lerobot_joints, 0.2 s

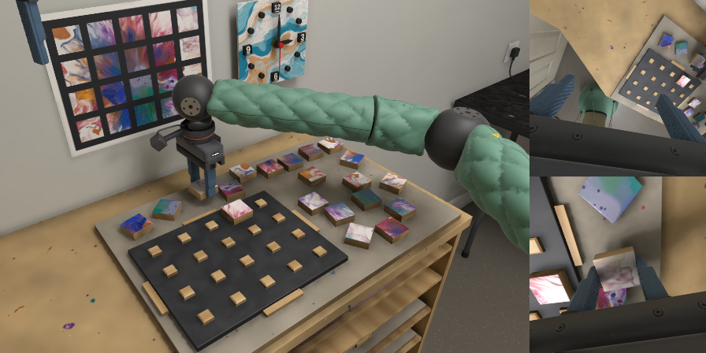R joints 88 51 -82 82 88 -96 -46, 897 -415 53, 0 0 -100, 98 -22 0, 47. L joints 119 9 -92 59 -66 106 -127, 873 -67 430, 0 0 -100, 0 -100 0, 110. Torso joints 558. Camera 334 146 611, 48 -68 -56, -81 -58 1
{"right_j1.pos": 88.3, "right_j2.pos": 50.8, "right_j3.pos": -82.3, "right_j4.pos": 82.4, "right_j5.pos": 87.6, "right_j6.pos": -95.6, "right_j7.pos": -45.9, "right_grip.pos": 43, "left_j1.pos": 119.2, "left_j2.pos": 9.3, "left_j3.pos": -92.0, "left_j4.pos": 59.0, "left_j5.pos": -66.5, "left_j6.pos": 106.4, "left_j7.pos": -127.4, "left_grip.pos": 100, "t1.pos": 557.7}

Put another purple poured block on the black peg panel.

{"right_j1.pos": 89.3, "right_j2.pos": 53.3, "right_j3.pos": -81.5, "right_j4.pos": 86.3, "right_j5.pos": 88.7, "right_j6.pos": -97.4, "right_j7.pos": -56.0, "right_grip.pos": 37, "left_j1.pos": 119.3, "left_j2.pos": 9.3, "left_j3.pos": -92.0, "left_j4.pos": 58.9, "left_j5.pos": -66.5, "left_j6.pos": 106.5, "left_j7.pos": -127.4, "left_grip.pos": 100, "t1.pos": 557.2}
